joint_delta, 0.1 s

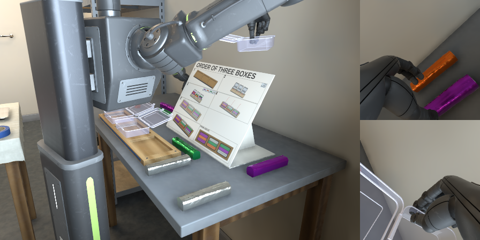R joints 145 57 -120 116 99 -65 41, 480 -201 354, 0 0 -100, 96 27 0, 0, tips 12 32 104, 20 40 105, 4 42 105, -9 36 47, -19 35 42. L joints 89 50 -104 107 54 -51 56, 558 167 84, 0 0 -100, -96 28 0, 54, tips 13 -6 104, 20 -73 105, 5 -73 105, -8 -34 55, -18 -33 50. Torso joints 687. Base. Camera -368 -714 391, 66 68 -32, 72 -70 -1

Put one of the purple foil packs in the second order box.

R500499500499501500499500t504527486i495484491m500487492r500500500l500500500 L459483495482449516534490t500495500i500505500m500505500l500500499 B500500500
